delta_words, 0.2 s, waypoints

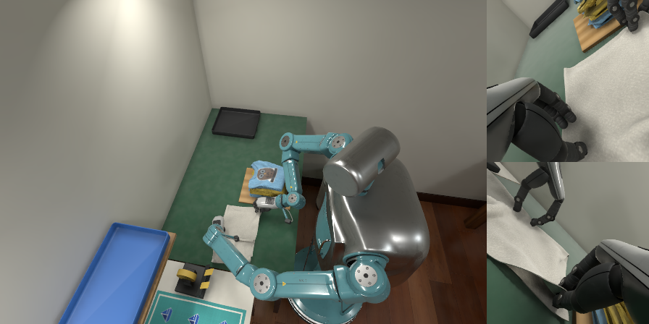R 9 1174 625, -35 93 13, -90 -38 20, 0, tips 15 38 126, 21 50 125, 4 48 126. L -163 1178 523, 0 100 1, 13 1 -99, 31, tips 15 -24 124, 21 -69 126, 4 -71 125. Base. Camera 1195, -4 78 62, 100 5 0

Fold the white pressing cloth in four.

R right 0t502522492i499487495m500495497 L left 6 away 2 tipaway 0 close 1t500500500m500500500 B500500500
